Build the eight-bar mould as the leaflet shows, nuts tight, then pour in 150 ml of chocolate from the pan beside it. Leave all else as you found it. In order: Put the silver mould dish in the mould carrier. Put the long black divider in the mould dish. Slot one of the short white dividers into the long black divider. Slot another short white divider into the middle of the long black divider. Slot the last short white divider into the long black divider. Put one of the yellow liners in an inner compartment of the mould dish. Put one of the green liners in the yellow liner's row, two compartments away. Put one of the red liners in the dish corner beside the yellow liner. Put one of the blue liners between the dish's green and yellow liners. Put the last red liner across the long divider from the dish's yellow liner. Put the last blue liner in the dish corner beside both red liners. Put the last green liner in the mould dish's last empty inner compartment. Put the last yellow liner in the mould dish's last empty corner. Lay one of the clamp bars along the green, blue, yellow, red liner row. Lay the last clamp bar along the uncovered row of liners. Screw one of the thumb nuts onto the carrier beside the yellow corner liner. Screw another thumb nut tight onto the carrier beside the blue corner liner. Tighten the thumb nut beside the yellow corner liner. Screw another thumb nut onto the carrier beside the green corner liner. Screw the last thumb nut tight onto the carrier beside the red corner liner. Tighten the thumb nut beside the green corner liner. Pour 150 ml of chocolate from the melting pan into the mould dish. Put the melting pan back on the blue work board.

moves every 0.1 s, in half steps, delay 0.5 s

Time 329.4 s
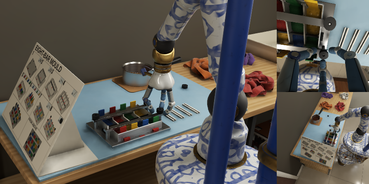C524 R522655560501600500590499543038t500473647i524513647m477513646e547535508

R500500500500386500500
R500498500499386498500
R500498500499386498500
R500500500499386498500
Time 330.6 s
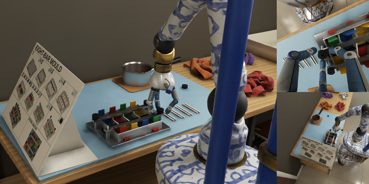C524 R522655560500600500400500509038t500473647i524513647m477513646e552534511

R500498500499388498500
R500500500500386500500
R502500499500390500500
R500500500500408500500
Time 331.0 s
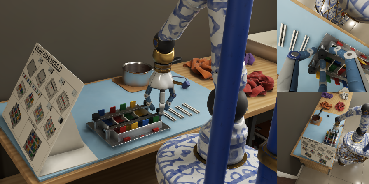C524 R522655560500600500429500429038t500473647i524513647m477513646e552534511

R500500500500430500500
R500500500500462500500
R500500500500488500500
hold
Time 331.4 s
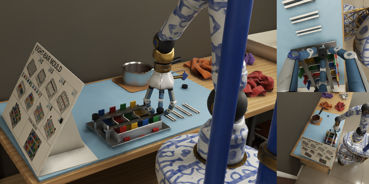C524 R522655560500600500506500400038t500473647i524513647m477513646e553534512

hold
Rt500506500i495497500m504498500
hold
R500498500500502500500t500506500i495497500m504498500
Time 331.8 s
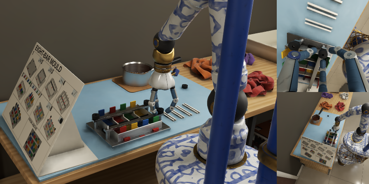C524 R522655560500600500539500408038t500473647i524513647m477513646e553534512

Rt500506500i495497500m504498500
R500500500500502500500t500506500i495497500m504498500
Rt500501499i499499499m504498500
R500500500500502500500t500500499m504497500
R500500500500506500500m504497500
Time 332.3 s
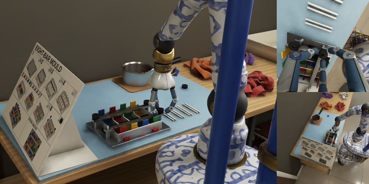C524 R522655560500600500538500408030t500478647i520511647m480512647e553534512

R500500500500518500500t500502500i497499499m501499500
R500500500500534500500t500506498i492496497m505497497
R500500500500556500500t500509496i487494494m509494494
R500500500500576500500i489494495
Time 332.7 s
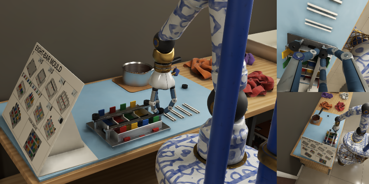C524 R522655560500600500537500407024t500480647i519511648m484510647e553534512

R500500500500594500500t500509496i489494495m509493495
R500498500501608502500t500510496i488494495m510493495
R502498499501610502500t500511495i487493494m511492494e493500492
R502498499500612500500t500512495i486493493m511491493
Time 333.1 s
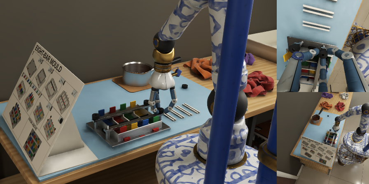C524 R522655560500600500518500402022t500481647i518510647m485509647e553534512

R499500498500614500500i487493494m512491493
R502498499500614500500i488493494
R501498497500614500500
R501500497500614500500
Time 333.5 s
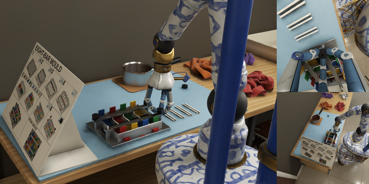C524 R522655560500600500447500415021t500481646i517509646m486509646e552534511

R501498497501614502500
R501498497501612502500
R499498498498612501500
R499498498498614501500
